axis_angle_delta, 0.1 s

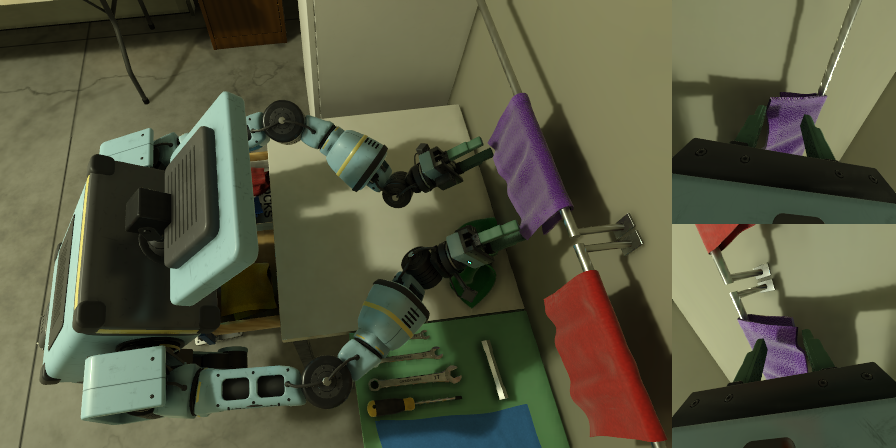R 825 -99 429, 79 -1 62, 62 0 -79, 50. L 822 102 420, 79 -2 62, -62 1 79, 50. Base. Camera 431 -411 1212, 6 44 -90, 99 -16 -1

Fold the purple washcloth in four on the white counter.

right position: 0.8 0.0 0.6; rotation: -0.43 0.89 0.14 0.1
left position: 0.9 0.0 0.7; rotation: -0.46 0.85 0.26 0.1
